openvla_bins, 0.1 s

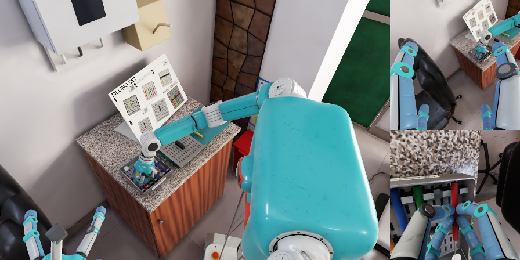R -235 226 1147, -26 83 48, -96 -20 -19, 7, tips 0 -10 122, 11 0 122, 0 11 122, -11 0 122. L -215 188 439, -32 -23 92, 75 -65 10, 126, tips 0 73 123, 73 0 123, 0 -73 123, -73 0 123. Base. Camera 1792, 1 -68 -74

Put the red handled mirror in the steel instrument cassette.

127 130 129 128 128 128 0 128 128 128 128 128 128 128 128 128 128 128 128 128 128 128 128 128 128 255 128 128 128 128 128 128 128 128 128 128 128 128 128 128 128
